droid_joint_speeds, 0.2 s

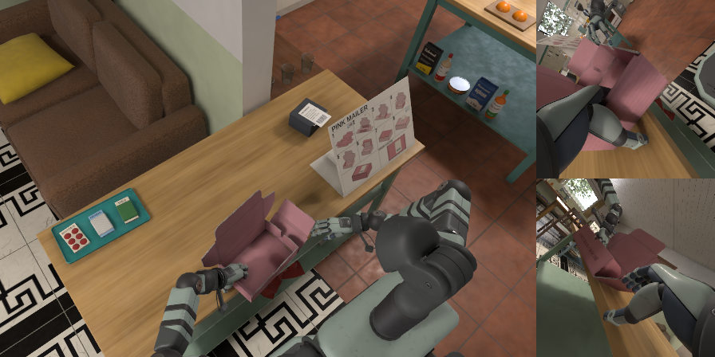R joints 63 65 46 95 -45 -28 -116, 394 -212 859, 35 55 -76, 39 65 65, 56, tips 13 5 105, 18 74 106, 3 73 105, -10 75 102. L joints 57 44 100 93 48 -3 -137, 431 112 834, 1 -1 -100, -9 100 -1, 68, tips 12 -2 104, 18 -77 105, 2 -89 105, -11 -77 102. Torso joints 816. Base. Camera 46 333 2120, 42 -36 -83, -59 -81 5

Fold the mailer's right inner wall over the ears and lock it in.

[0.65, -0.03, -0.17, 0.12, 0.69, -0.15, -0.05, 0.29, 0.000, 0.000, 0.000, 0.000, 0.000, 0.000, 0.000, 0.000, 0.000, 0.000, 0.000, 0.000, 0.00, 0.00, 0.00, 0.01, 0.00, 0.01, 0.00, 0.19, 0.000, 0.000, 0.000, 0.000, 0.000, 0.000, 0.004, 0.019, 0.003, 0.000, 0.000, 0.000, 0.000, 0.000, 0.000, 0.00]
